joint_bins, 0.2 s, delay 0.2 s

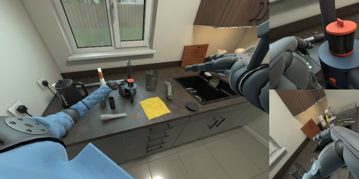R joints 97 29 -74 133 -149 93 -26, 465 -1 483, 55 75 -36, 82 -57 6, 96, tips 17 -13 122, 29 106 124, 6 107 125, -18 107 121. L joints 26 41 -16 81 17 -52 67, 617 476 84, 40 -19 -90, -67 -72 -15, 96, tips 17 14 121, 30 -116 119, 6 -105 124, -18 -107 120. Torso joints 498. Camera 100 45 607, 67 40 -62, 51 -86 0

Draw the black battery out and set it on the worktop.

128 128 128 128 128 128 128 255 128 128 128 128 128 128 128 128 128 128 128 128 128 128 129 128 131 128 127 255 128 128 128 128 132 130 128 129 128 128 128 128 128
